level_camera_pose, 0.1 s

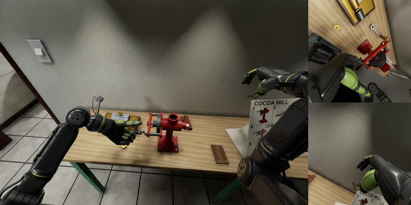R 368 256 394, 4 88 47, 6 -47 88, 46, tips 15 16 124, 24 77 126, 6 77 125, -10 40 66, -21 39 60. L -54 399 301, 100 0 -7, -1 -99 -16, 61, tips 15 13 123, 26 -83 128, 6 -43 74, -10 -40 66, -22 -39 59. Base. Head 4 40. Camera 606, 0 64 77, 100 0 0
R592564349504588547506453588046t500500500i500500500m500500500r500500500l500500500 L486600325600500493499401484061t500500500i500500500m500500500r500500500l500500500 B500500500 E500500

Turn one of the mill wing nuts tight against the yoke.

R592564348503588547506453588046t500499500l500500499 L491602327599497488496401490068i474487495m500500499
